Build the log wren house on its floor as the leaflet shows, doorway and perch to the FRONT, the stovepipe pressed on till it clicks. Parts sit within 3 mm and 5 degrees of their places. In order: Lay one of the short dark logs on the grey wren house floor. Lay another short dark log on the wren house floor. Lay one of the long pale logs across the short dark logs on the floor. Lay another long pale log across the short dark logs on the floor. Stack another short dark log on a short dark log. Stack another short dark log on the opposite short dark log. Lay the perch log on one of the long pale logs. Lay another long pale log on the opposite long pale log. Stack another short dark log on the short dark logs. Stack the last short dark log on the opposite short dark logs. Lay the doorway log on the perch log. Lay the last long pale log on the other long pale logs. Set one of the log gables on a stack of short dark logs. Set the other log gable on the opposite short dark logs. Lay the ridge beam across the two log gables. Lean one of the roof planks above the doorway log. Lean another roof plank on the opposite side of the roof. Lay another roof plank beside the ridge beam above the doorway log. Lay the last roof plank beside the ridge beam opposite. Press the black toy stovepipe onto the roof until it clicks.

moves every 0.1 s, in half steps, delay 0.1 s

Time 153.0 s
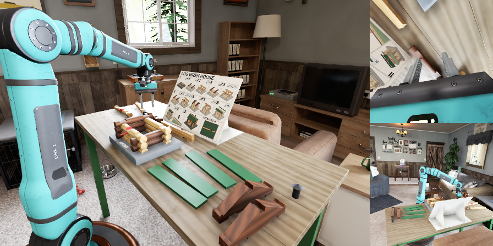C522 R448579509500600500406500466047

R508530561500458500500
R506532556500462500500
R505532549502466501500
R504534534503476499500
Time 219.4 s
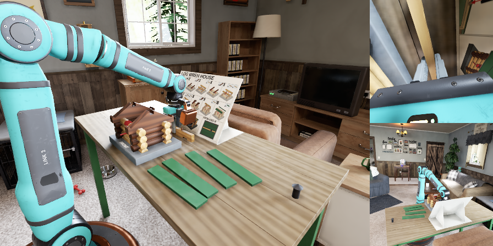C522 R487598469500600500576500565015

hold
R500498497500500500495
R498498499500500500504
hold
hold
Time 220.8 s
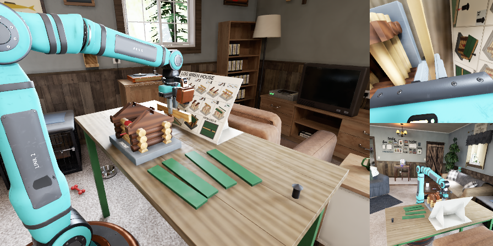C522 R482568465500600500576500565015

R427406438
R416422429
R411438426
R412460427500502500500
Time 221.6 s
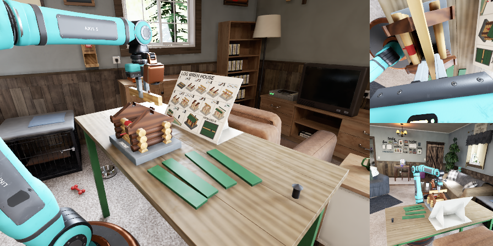C522 R455549443501600500577499563015

R489518491
R497510497
R498504499
hold
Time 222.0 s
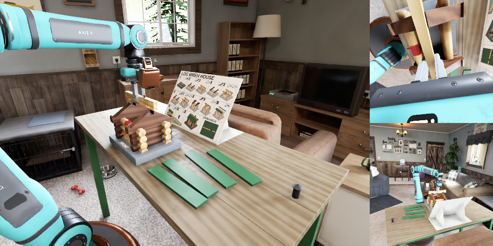C522 R453552442500600500577500563015

hold
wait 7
R498500499
R500502500503500500500
R500506500
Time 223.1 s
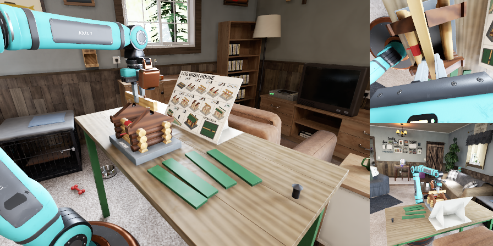C522 R453552442500600500577500563015

R498508499
R498508499
R498508499
R498508499
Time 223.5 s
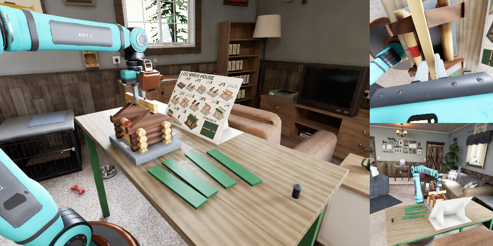C522 R453554442500600501577499563015

R498510499
R498510499
R498510499
R498510499
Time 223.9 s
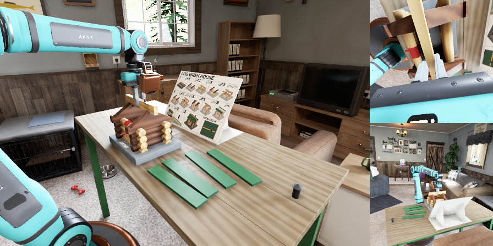C522 R453556442500600501577499563015

R498496499
hold
hold
hold
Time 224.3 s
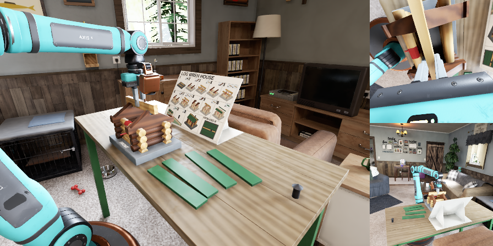C522 R453556442500600501577499563015

hold
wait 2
R498496499
R498492499
hold
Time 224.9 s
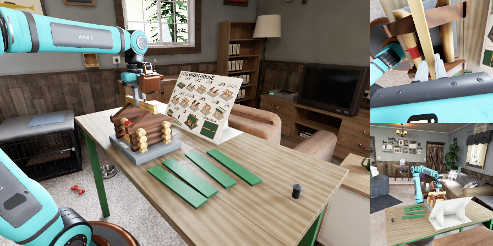C522 R453555442500600501577499563015

hold
hold
R500498497
hold
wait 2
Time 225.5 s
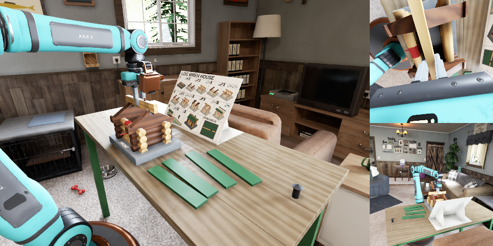C522 R453555442500600501577499563015

hold
R498500499505500504500
R497502500506500508500
R498504499
R496508499
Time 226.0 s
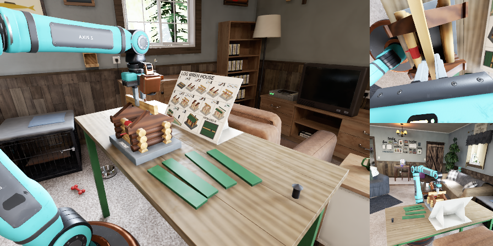C522 R453556442497600504577500563015

R497510497
R498496499
hold
hold
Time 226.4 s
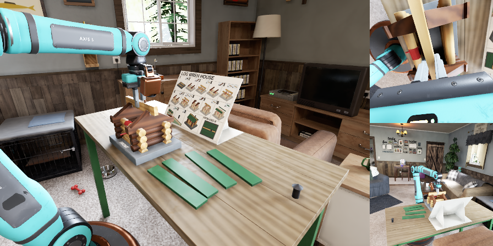C522 R453556442497600504577500563015

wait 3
R498496499
R498492499
hold
hold
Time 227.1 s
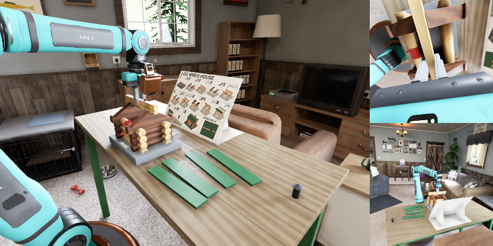C522 R453555442497600504577500563015

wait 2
R498500499500500503500
R497502497502500504500
R497506497
R497508497
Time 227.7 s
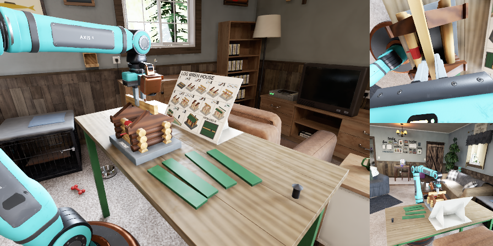C522 R453555442495600504577501563015

R498510499
R498498499
hold
hold
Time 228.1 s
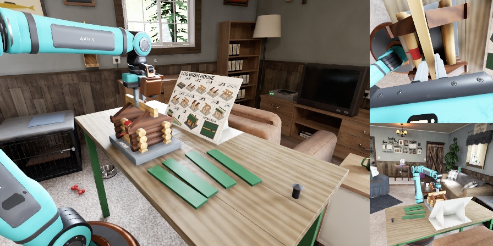C522 R453556442495600505577501563015

hold
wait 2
R498494499
R498492499
hold
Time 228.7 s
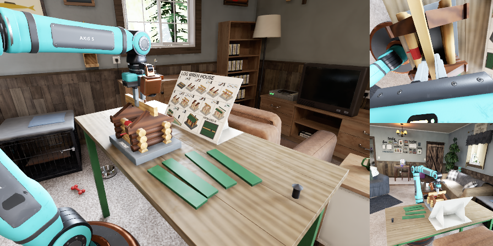C522 R453556442495600505577501563015

hold
hold
R499496502
R497496503
hold
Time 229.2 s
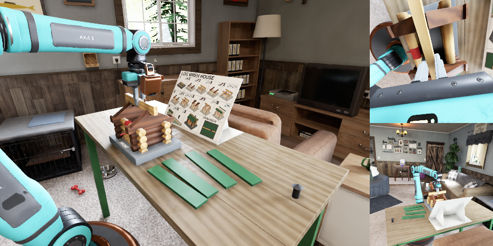C522 R453555442495600505577501563015

R497498500
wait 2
R498500499
R500500497497500497500
R500504497
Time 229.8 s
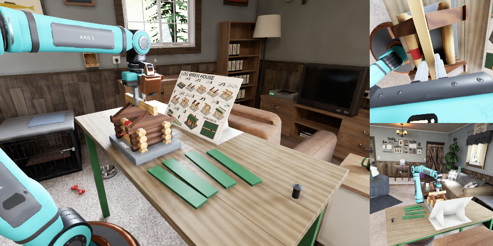C522 R453555442495600504577501563015

R498506499
R498508499
R498508499
R498510499
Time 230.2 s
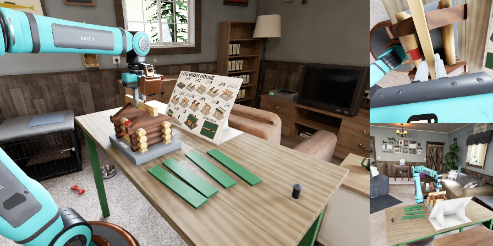C522 R453557442496600503577501563015

R498510499
R498510499
R498498499500500500500
hold
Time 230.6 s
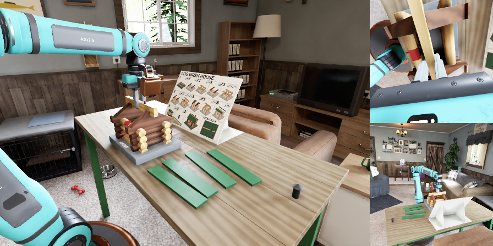C522 R453557442497600503577501563015

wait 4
R498496499
R498492499
hold
hold
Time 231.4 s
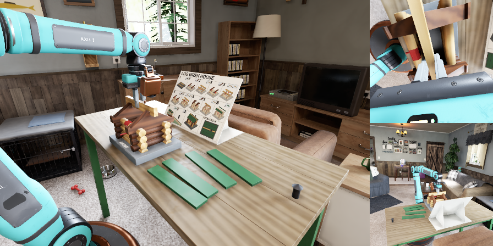C522 R453557442496600503577501563015

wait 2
R498500499
R500502497498500499500
R500506497
R498508499
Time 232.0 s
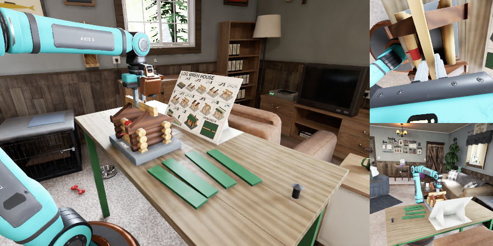C522 R453557442497600503577501563015

R498508499
R498508499
R498508499
R498508499
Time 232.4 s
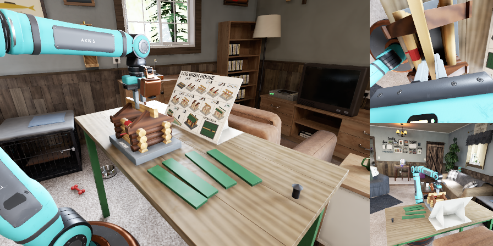C522 R453559442497600502577501563015

R498506499
R498496499
hold
hold
